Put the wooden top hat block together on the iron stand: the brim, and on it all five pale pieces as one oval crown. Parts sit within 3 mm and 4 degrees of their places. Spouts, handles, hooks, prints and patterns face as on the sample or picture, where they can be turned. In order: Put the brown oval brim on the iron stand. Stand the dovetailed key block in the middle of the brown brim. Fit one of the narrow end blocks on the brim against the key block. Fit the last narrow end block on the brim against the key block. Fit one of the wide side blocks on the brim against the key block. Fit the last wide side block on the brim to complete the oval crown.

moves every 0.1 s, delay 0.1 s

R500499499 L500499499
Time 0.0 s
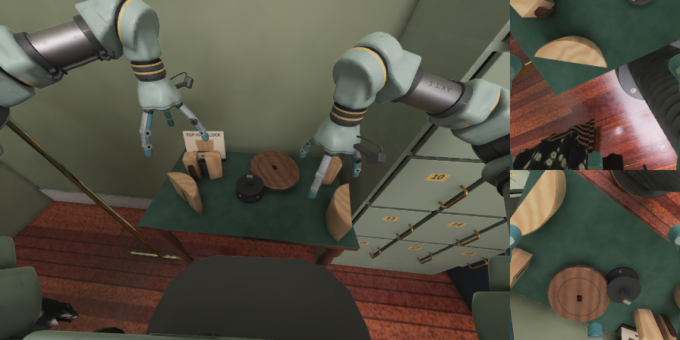C545 R545580328500600500400500504142t500418647i571541647m429541647e609540305 L446567350500600500600500496142t500582647i571459647m429459647e394525305

B504500494
B512500480
B521499464
R502501503 B525499457
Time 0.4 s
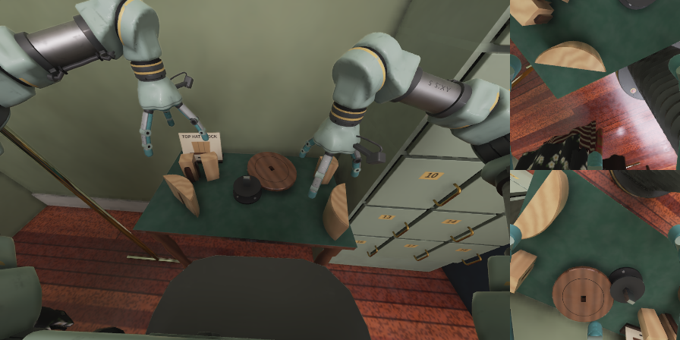C545 R546580328500600500400500504142t500418647i571541647m429541647e608540307 L446567351500600501600500496142t500582647i571459647m429459647e394525305

B521499464
B512500481
hold
hold
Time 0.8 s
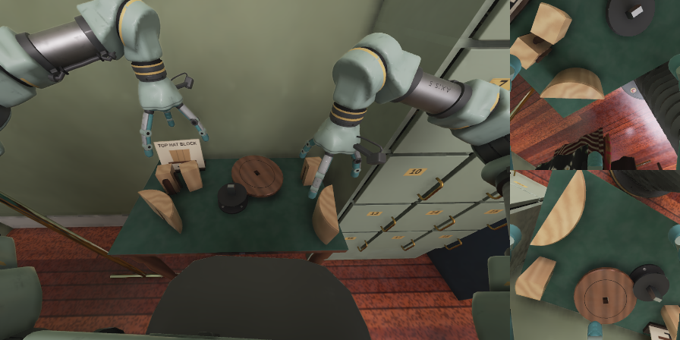C546 R545581327500600499400500504142t500418647i571541647m429541647e608540301 L446568349500600499600500496142t500582647i571459647m429459647e394525302

L497496492
hold
hold
hold
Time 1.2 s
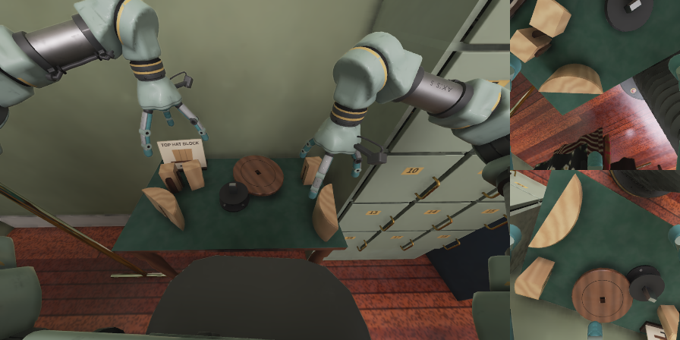C545 R546580328500600500400500504142t500418647i571541647m429541647e610540306 L446567351500600500600500496142t500582647i571459647m429459647e395525306

hold
hold
hold
hold
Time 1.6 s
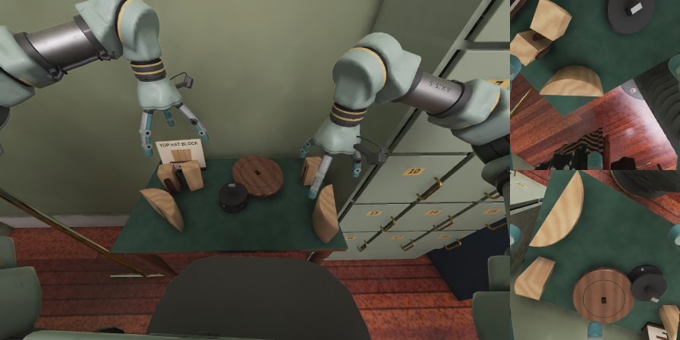C545 R545580327500600500400500504142t500418647i571541647m429541647e609540304 L446568350500600500600500496142t500582647i571459647m429459647e394525305

hold
hold
R496507506t500501500i499500500m501500500 L494507504500502500500t500497500i497502500m503502500
R491516512501499500500t500504501i494497502m506497502 L487516508500503500500t500488500i490506500m510506500
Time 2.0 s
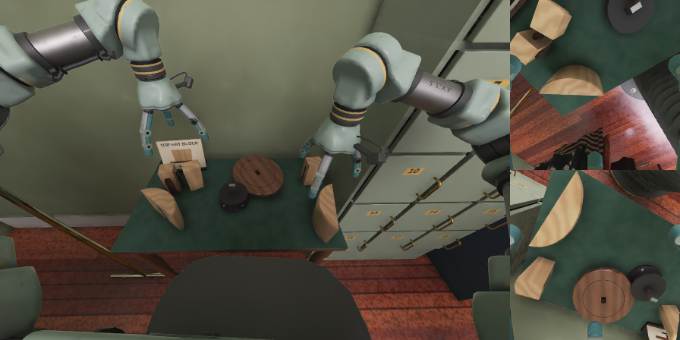C545 R545580328500600500400500504142t500418647i571541647m429541647e609540305 L446568350500600500600500496142t500582647i571459647m429459647e394525305

R485527521501498501500t500501500i499500500m501500500 L477528514500505500500t500488500i490506500m510506500
R479536528502498501500 L470537520500506500500t500490500i490505500m510505500
R476543534502498501500i503501499m497501499 L464545524500507500500t500493500i490505500m509505500
R473548537502498501500 L461549527500508500500t500495500i490506500m510506500
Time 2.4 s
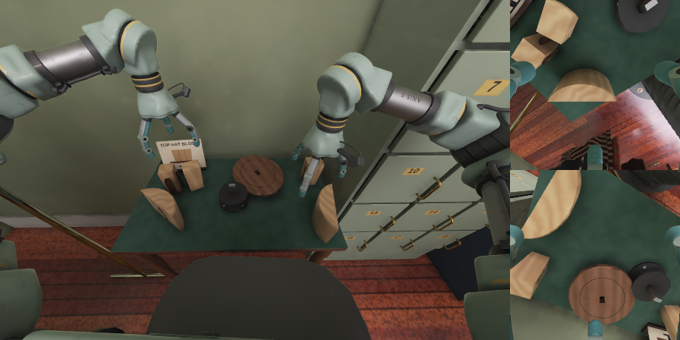C545 R541589335499600501400499502142t500420647i569540647m431540647e605544308 L439577355500600500600500491120t500568647i559466647m441466647e392529305

R473550539502498501500 L459551528501508500500t500495500i491505500m509505500
R473550539502498501500 L459552528501508500500t500494500i497502500m503502500
R473550539502498501500 L459552528501507500500t500493500i497502500m503502500
R473550540502498501500 L459551527501507501500t500501500i496503500m504503500
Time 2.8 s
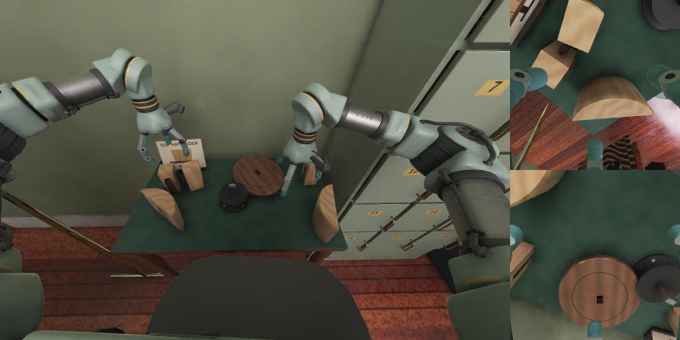C545 R532605348498600502400498500142t500419647i570540647m430540647e596554313 L426593365500600500598499482102t500561647i550471647m450471647e389538304

R473551540502498501500 L462549526500507501500t500492500i482510498m518510498
R473551540503498501500 L465545524500508501500t500497500i500500499m501500500
R474548537503498501500 L472537520500507500500t500489499i493504499m507504499
R477544534503498501500 L477529515501506500500t500500499i509495500m491495500
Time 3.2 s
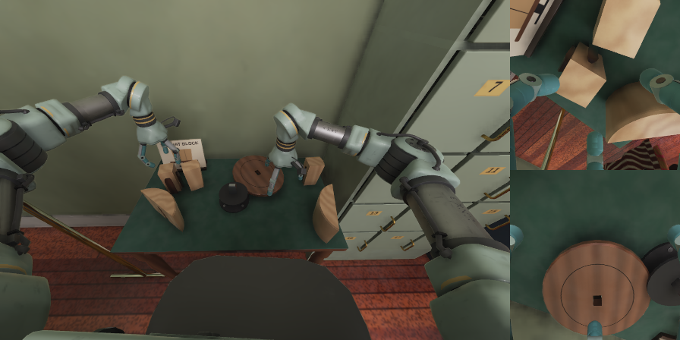C545 R523622361498600503400498498142t500419647i570540647m430540647e584564318 L414609373500600499597500474085t500555647i542476646m458476647e390546306

R481536528 L486517508t500502500
R486528521502499501500
R491517513 L499501500
hold
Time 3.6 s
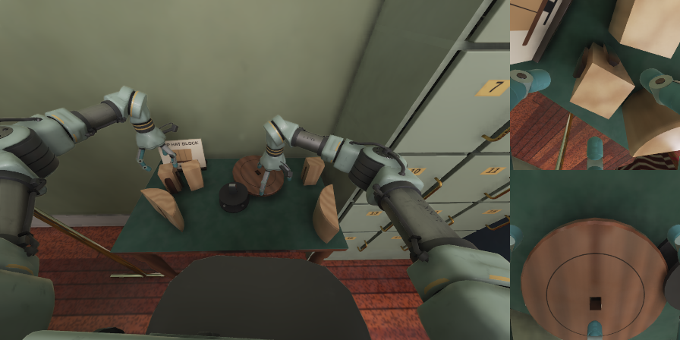C545 R517634370497600505400497496142t500419647i570540647m430540647e573571320 L409616376500600500595500470095t500556647i548472646m452472646e391550308

hold
hold
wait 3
R501498498 L502497498
R502497497 L502496497
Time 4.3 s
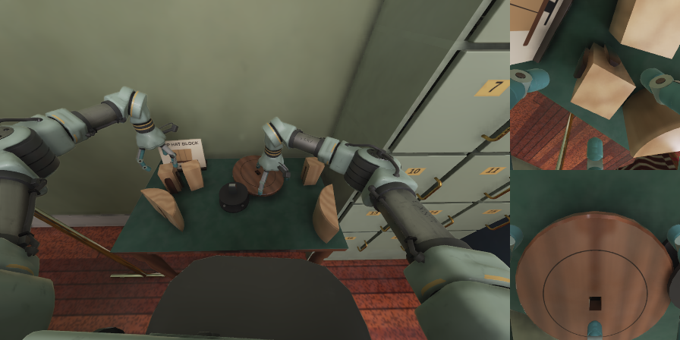C545 R516635371496600506400497496142t500419647i570540647m430540647e570572320 L409616377500600500595500470096t500556647i548472646m451472646e391551308

hold
hold
hold
hold
R500506499500499500500
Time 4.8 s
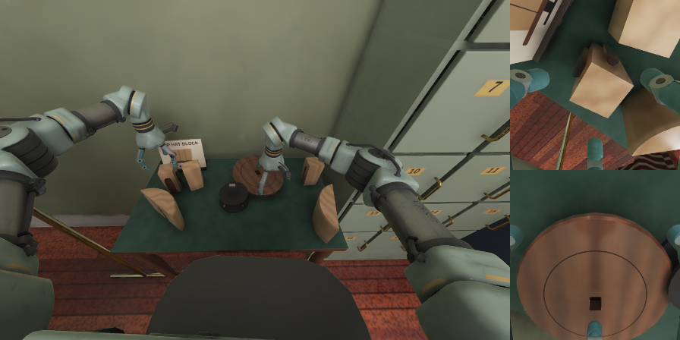C545 R516635371496600506400497496142t500419647i570540647m430540647e571572320 L409615376500600500595500470096t500556647i548472646m451472646e391550308

R500513499
R500520499
R500520499
R501518499
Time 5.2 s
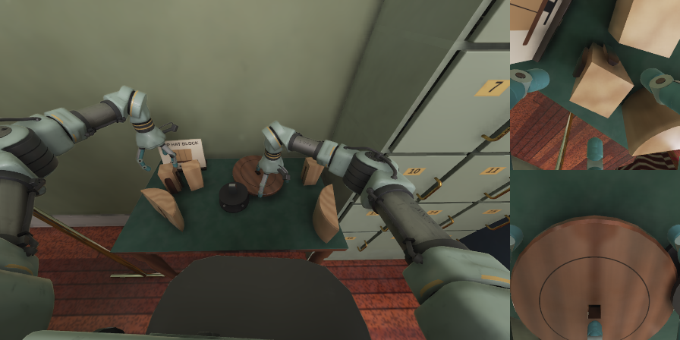C545 R516639371496600505400497495142t500419647i570540647m430540647e570574319 L409615376500600500595500470096t500556647i548472646m451472646e391550308

R501515498
R501511498
R500507499
hold
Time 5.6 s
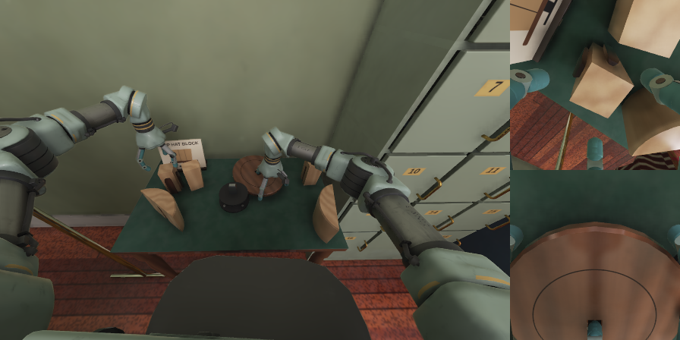C545 R516644371496600506400497495142t500419647i570540647m430540647e569578319 L409615376500600500595500470096t500556647i548472646m451472646e391550308

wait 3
Rt500505500i496498500m504498500
hold
Rt500505500i496498500m504498500
Rt500503500i497498500m503498500
Ri497498500m503498500
Rt500502500i497498500m503498500
Rt500498500i497498500m499501500
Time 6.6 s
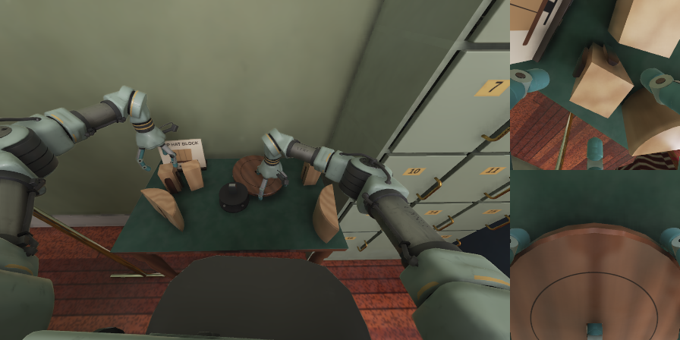C545 R516645371496600506400497495131t500426647i563536647m436537647e568578319 L409615376500600500595500470096t500556647i548472646m451472646e391550308

Rt500499500i500501500m500501500
Rt500508502i489494503m512493503
Rt500519503i476487503m525485503
Rt500526502i467481501m534480501
Rm534481501
R503499499i468484500
R505498501m533480501
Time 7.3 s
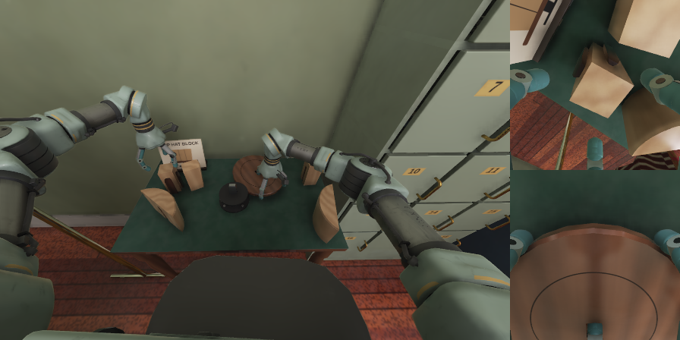C545 R516645371497600505400497495126t500429648i561534648m438536647e568578319 L409615376500600500595500470096t500556647i548472646m451472646e391550308

R509497503
R512497505
R514496506
R514496506
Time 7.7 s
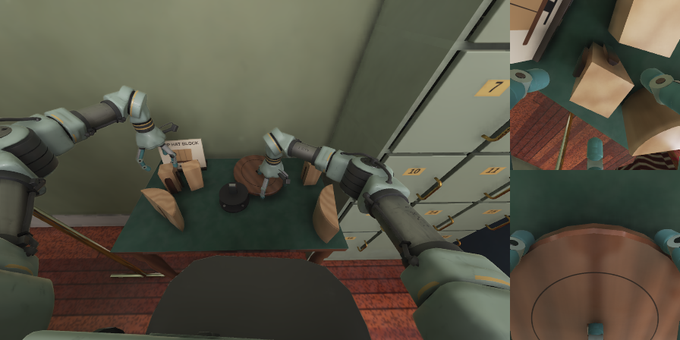C545 R518645372497600505400497495126t500429648i561534648m438537647e569578319 L409615376500600500595500470096t500556647i548472646m451472646e391550308

R512492505i467485500
R508487503
R505482501 L501498498
R502479500i467486500
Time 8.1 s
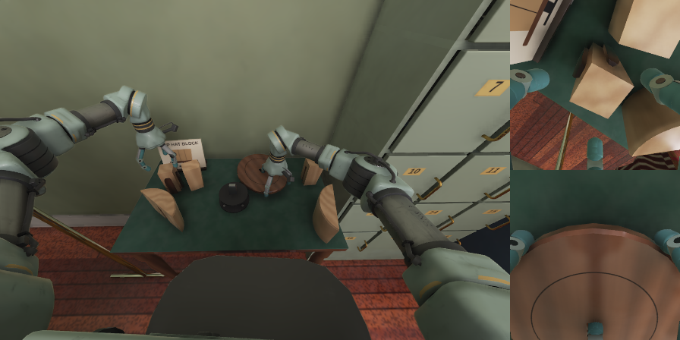C545 R521644374497600505400497495126t500429648i561534648m438536647e570577318 L409615376500600500595500470096t500556647i548472646m451472646e391550307

R501474499502497501500
R501471499502492501500
R500467498502486501500
R500464498502481501500
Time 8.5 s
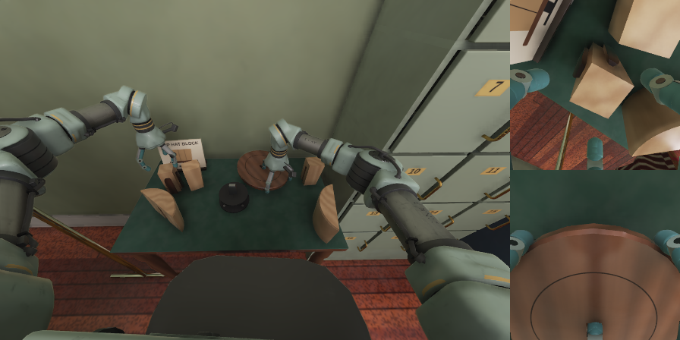C545 R522638374497600505400497492126t500429648i560534648m437536647e572573319 L409615376500600500595500470096t500556647i548472646m451472646e391550307

R496464495501477501500i467487500
R492465492501476501500
R486470487501475501500
R481477483501475501500
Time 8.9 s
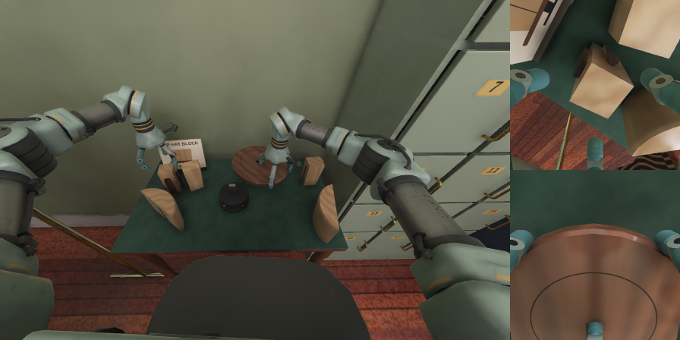C545 R520627373496600504405497470126t500429648i560534648m437536647e573565320 L409615376500600500595500470096t500556647i548472646m451472646e391550307

R477485480501475501500
R475491478501475501500
R473494477501475502500
R473496477501475502500
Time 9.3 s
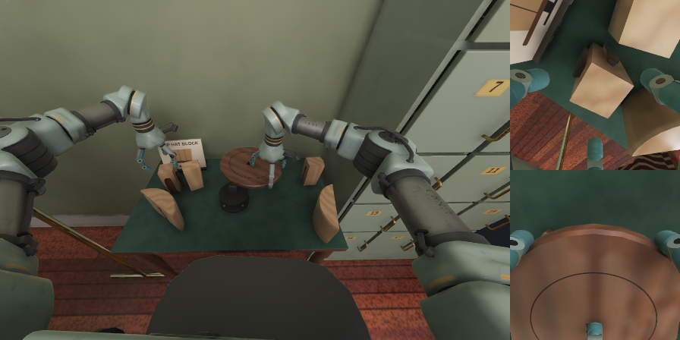C545 R514622368495600503417498445126t500429648i560534648m437536647e571561321 L409615376500600500595500470096t500556647i548472646m451472646e391550307

R474496478501475502500
R476497479501475502500
R479497482500477502500
R483497484500480502500
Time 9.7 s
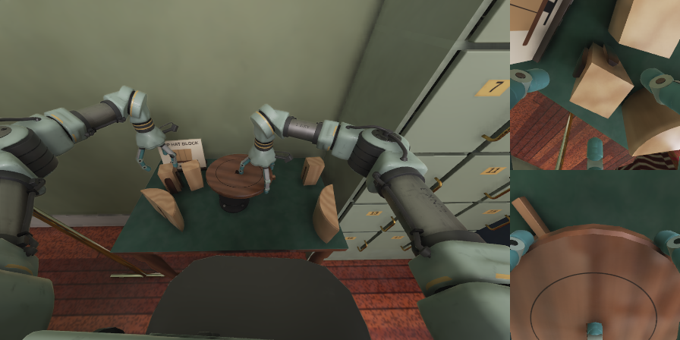C545 R505622361494600502435498424126t500429648i560534648m437536647e568560322 L409615376500600500595500470096t500556647i548472646m451472646e391550307

R488497489500486502500i467488500
R494497493500492502500
R498497496
R501497498500499502500
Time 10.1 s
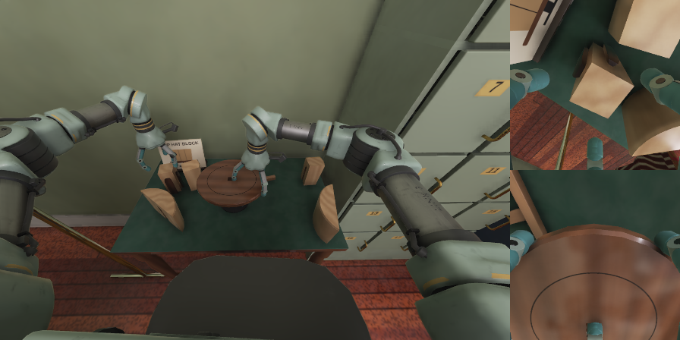C545 R500622358494600500451497413126t500429648i560535648m437536647e565560322 L409615376500600500595500470096t500556647i548472646m451472646e391550308

R501497498
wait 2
R501500498500500502500
R502504497m535481501
R502507497
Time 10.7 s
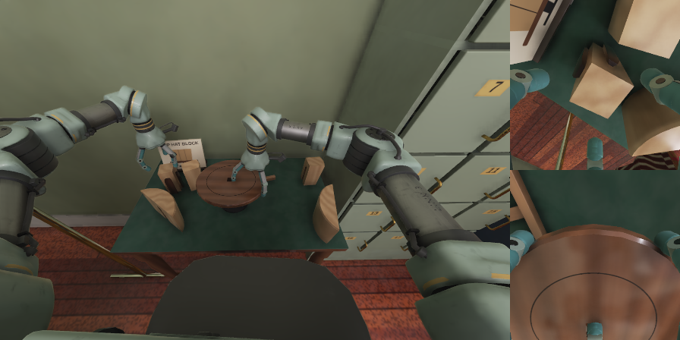C545 R500622357493600500451497413126t500429648i560535648m437536647e565560322 L409615376500600500595500470096t500556647i548472646m451472646e391550308

R502508498500500502500
R501507498
R501505499
R501503498
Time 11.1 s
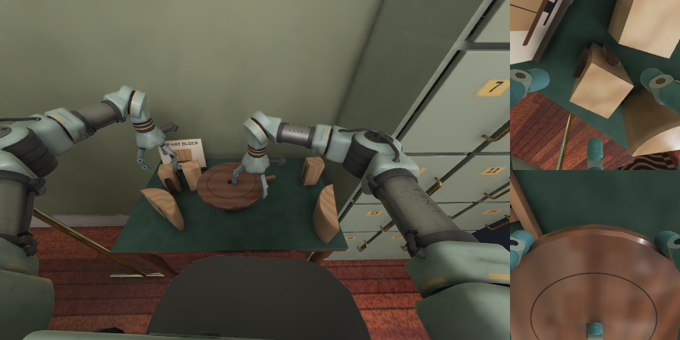C545 R500626357493600500451496413126t500429648i560535648m437537647e566562322 L409615376500600500595500470096t500556647i548472646m451472646e391550308

R501501499
R499500498
R498498498
R496498498
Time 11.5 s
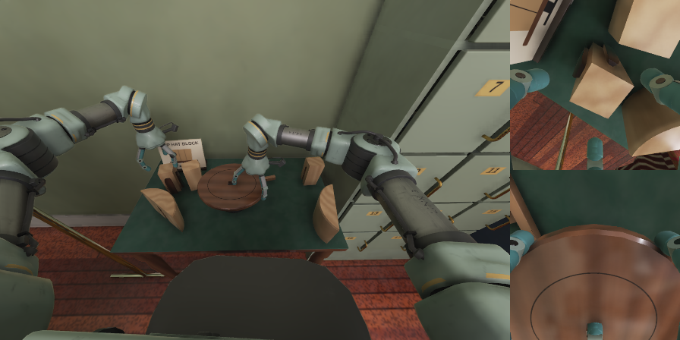C545 R500627357493600500451496413126t500429648i560535648m437537647e566563322 L409615376500600500595500470096t500556647i548472646m451472646e391550308

R494498498
Rt499522502i466489500
hold
hold
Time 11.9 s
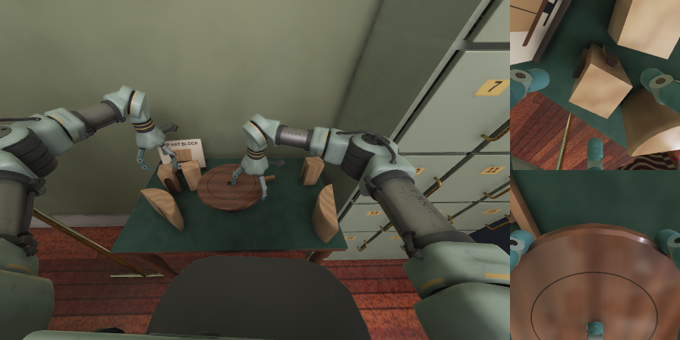C545 R499627357493600500451496413126t500429647i561534648m438537647e564563322 L409615376500600500595500470096t500556647i548472646m451472646e390550308

Rm504498502
Rm502499502
Rm504497503
Rm505497503
Ri479491502
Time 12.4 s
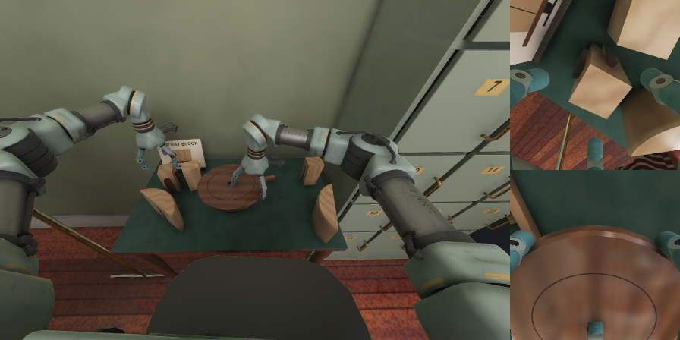C545 R499627357493600500451496413127t500430648i559536648m435538648e564563322 L409615376500600500595500470096t500556647i548472646m451472646e390550308

R493498498i479490502m505498503
hold
hold
Rm493503497
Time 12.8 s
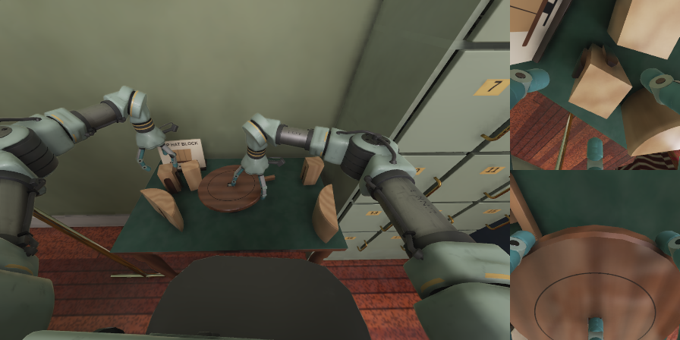C545 R499627358493600500451496413127t500430648i561535648m436538650e564563322 L409615376500600500595500470096t500556647i548472646m451472646e390550308

Ri481492502m493502496
Rm494501496
Rm495501497
Rm500501500
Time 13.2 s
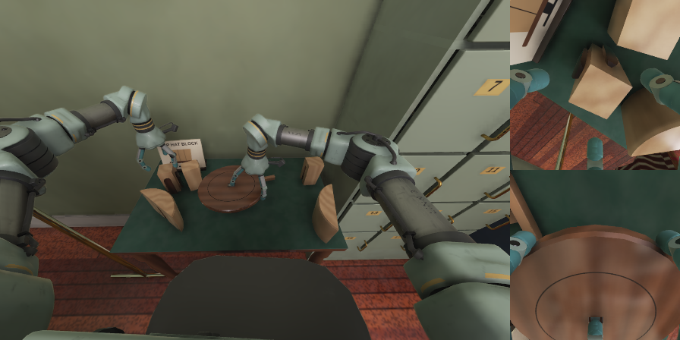C545 R499627357492600500451496413131t500431648i561535648m431540647e564564322 L409615376500600500595500470096t500556647i548472646m451472646e390550308

Rm501500501
R494497496500499503500t500513501i484494502 L499503498t500495500i495503501m505503501
R496497496500499505500m502499501e503510499 L497511499
R498499496500499509500 L496518499i495503500m505503500
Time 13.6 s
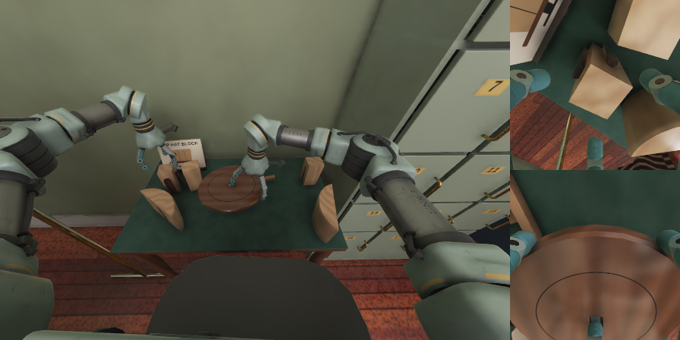C545 R499628357491600500451496413131t500431648i561535647m431540647e565564322 L409616376500600500595500470092t500554647i546473646m453473647e390550307

R500502496500499512500 L497521499t500497500i496503500m504502500
R501506497500499514500t500514502 L499520499t500496500i496503500m504502500
R502509497500499516500i484495502 L500516498t500496500i496503500m504503500
R502511497499500517500 L501512498t500495500i496502500m504503500
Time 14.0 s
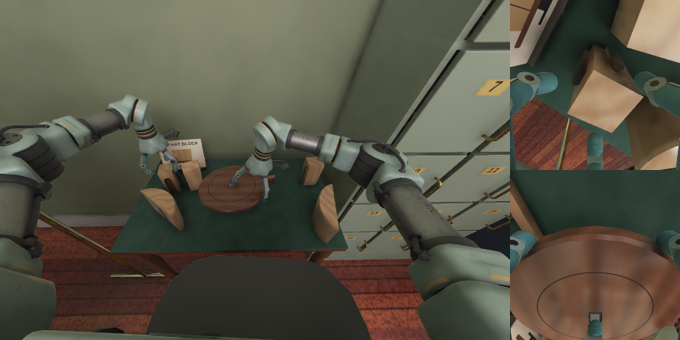C545 R500629357480598500452490413130t500431648i560536647m431540647e571569320 L408622377500600500595500470081t500549647i541476647m458476647e391554308

R502513497499500517500 L500509498t500495500i495502500m504503500
R501513497499500516500 L500505499t500495500i495502500m505502500
R500513497500499515500 L500502499t500495500i496502500m505502500
R499511497500499513500 Lt500495500i496503500m505502500
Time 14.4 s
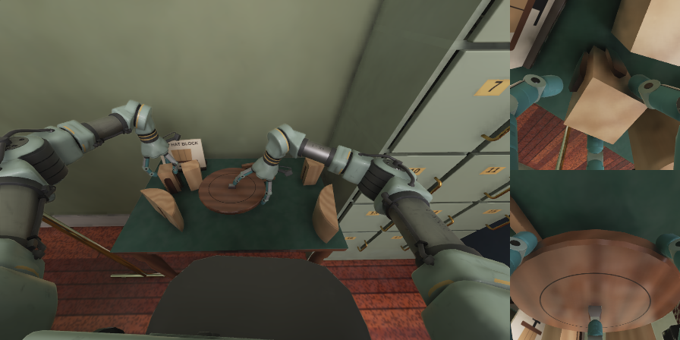C545 R501632358463593500454482413129t500432648i559537647m431540647e579578317 L408626377500600500595500470069t500544647i536479647m463479647e391556308

R499508497500500510500 Lt500500499i496503500m505503500
R498505497 Lt500501500i496503500m505503500
R497502497500500504500 Li495502500m500501500
Li495502500
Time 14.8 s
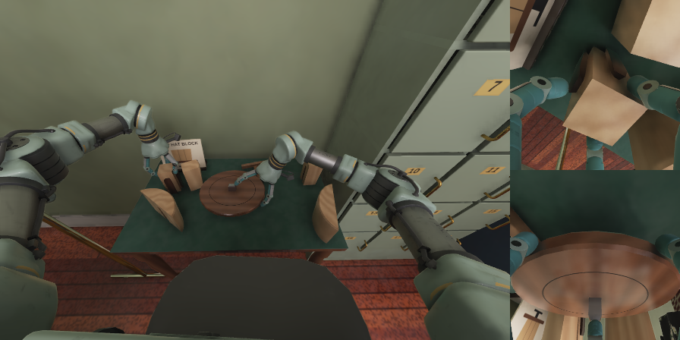C545 R502635358455589500456477413128t500433648i558537648m431540647e583583313 L408626377500600500595500470062t500543647i532482647m468481647e391556308

Li495502500
Li496503500
Li496503500
Li496503500
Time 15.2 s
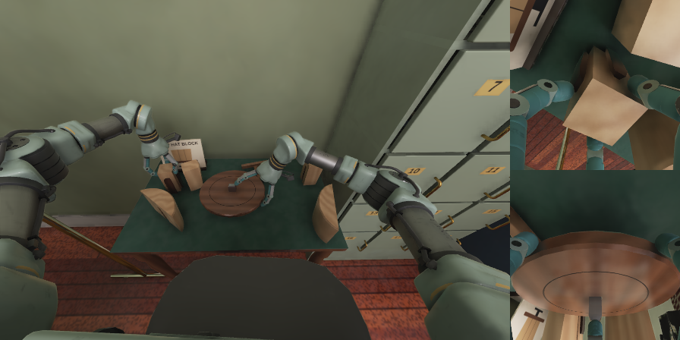C545 R502635358454589500457477413128t500433648i559536648m431540647e584584313 L408626377500600500595500470059t500543647i527485647m467481647e391556308

Li495503500
Li495503500
Lt500499500i499500500m501501500
L499499498t500495499i495503498m506503498
Lt500491498i491505496m511506497
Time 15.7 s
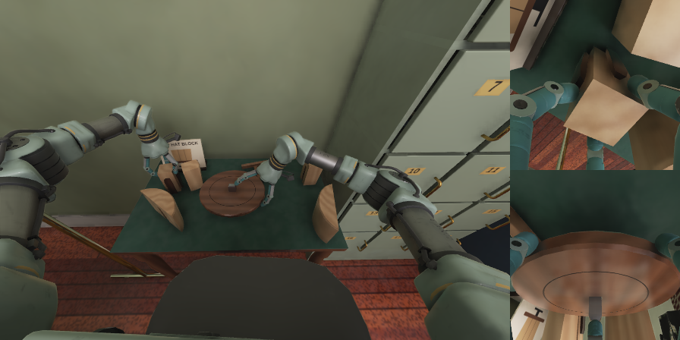C545 R502635358454589500457477413128t500433648i559536648m431540647e584584313 L408626377500600500595500470056t500543647i523487647m467481647e391556308

Lt500489498i488507495m513507496
Li489506495
Lm511507497
Lt500491498
Lm511508497
Rt500495498i504500499m502498499 L500498498t500490498i488507495m513509496
R501499496m509494499 L500493498t500488497i486508493m515511495
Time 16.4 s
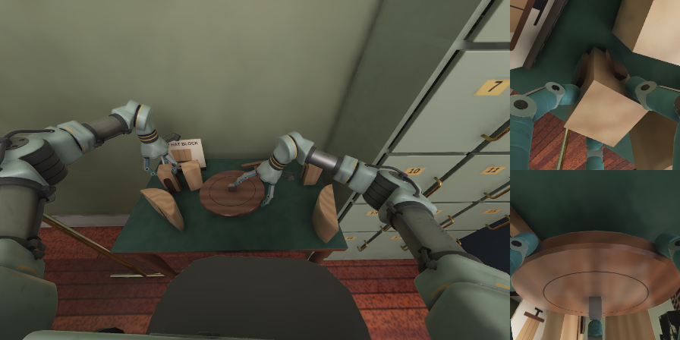C545 R502635358454589500457478413128t500433648i559536648m431540647e584584313 L408626377500600500595500470051t500541646i521488646m469481646e391556308

R506498497m509495499 L500487498t500487497m516511495
R512493498500500498500m506497500 L501477499500501500500i486508493
R515487499500499493500t500508501i491495501m504498502 L502466499500502500500
R514477500502495491500t500514501i483490502m510494503 L503455499500503500500
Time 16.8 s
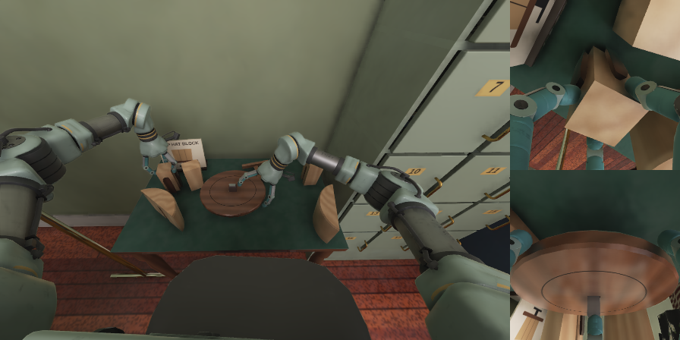C545 R503635357454589500457477413126t500428647i562536647m440534646e586584312 L408624376500600500595500470051t500541646i520488646m469482646e391555308

R514470502504490491500t500502500i498499500m502499500 L502445498500503500500
R522465507507484492500t500500499i501501499 L503438497500503500500
R532466513508481492500t500496500i500500499m498501499 L508434496500503500500
R543470518508478492500t500506501i489494500m508495501 L520436494500504500500
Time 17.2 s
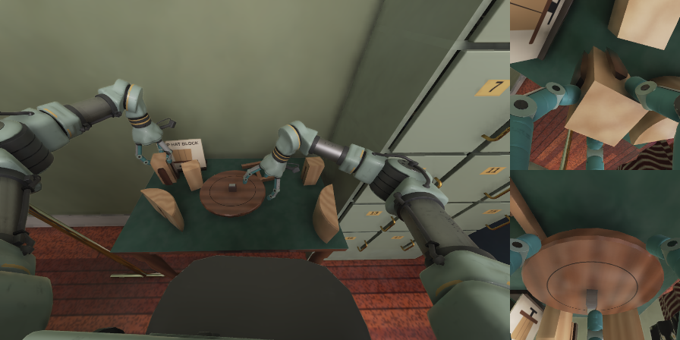C545 R508627358462593499463484409113t500434647i555532648m445532648e586575315 L408608376500600500594500467051t500541646i520488646m469482646e391546307

R549476520508478491500t500502500i499499500m502499500 L533442491500504501500
R552482522507477491500t500500499i505503499m498501499 L547456487500504501500
R553486522507477491500 L557469484e516487509
R554489523506476491500m497502499 L564483483499503500500
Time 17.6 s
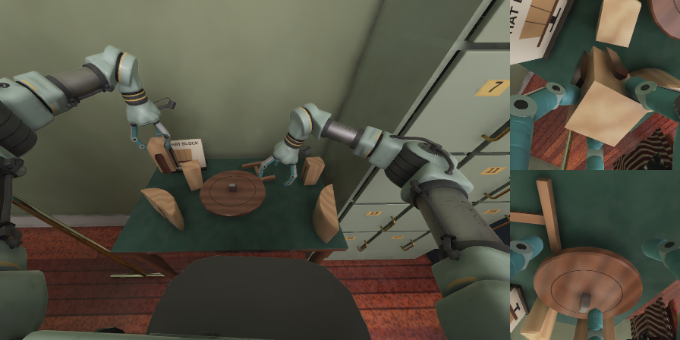C545 R522619365471596500485495401107t500437647i552530647m447531648e590564315 L417590375500600500593500463050t500541646i520488646m469482646e393535307

R554490523506476491500 L566491482499503500500
R554492523505476491500 L567496482500504500500
R554494522505476491500 L568498481500504500500
R554495522504476491500 L569498481500504499500
